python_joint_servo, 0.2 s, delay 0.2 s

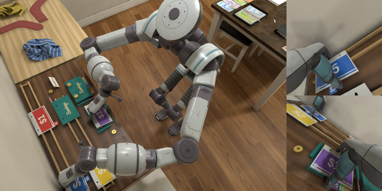R joints 102 36 -68 124 38 -101 75, 688 -36 20, 2 -2 -100, 100 -5 2, 84, tips 21 -14 151, 21 128 153, 9 54 87. L joints 113 37 -71 75 57 -65 33, 988 214 24, 1 0 -100, -100 10 -1, 68, tips 21 3 154, 22 -117 156, 9 -54 85. Torso joints 274. Camera 874 633 1218, -34 -43 -83, -80 60 1
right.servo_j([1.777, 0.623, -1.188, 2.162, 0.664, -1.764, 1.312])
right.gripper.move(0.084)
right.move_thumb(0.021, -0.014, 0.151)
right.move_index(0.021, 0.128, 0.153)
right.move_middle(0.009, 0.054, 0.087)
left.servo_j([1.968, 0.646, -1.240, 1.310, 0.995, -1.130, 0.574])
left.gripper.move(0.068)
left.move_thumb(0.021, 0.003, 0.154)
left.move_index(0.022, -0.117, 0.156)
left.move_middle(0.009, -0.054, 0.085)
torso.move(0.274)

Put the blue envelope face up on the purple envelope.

right.servo_j([1.834, 0.628, -1.157, 2.152, 0.732, -1.784, 1.291])
right.gripper.move(0.085)
right.move_thumb(0.021, -0.014, 0.152)
right.move_index(0.021, 0.130, 0.153)
right.move_middle(0.009, 0.054, 0.092)
left.servo_j([1.977, 0.648, -1.235, 1.315, 1.000, -1.143, 0.572])
left.gripper.move(0.053)
left.move_thumb(0.021, -0.009, 0.156)
left.move_index(0.022, -0.105, 0.158)
left.move_middle(0.009, -0.054, 0.079)
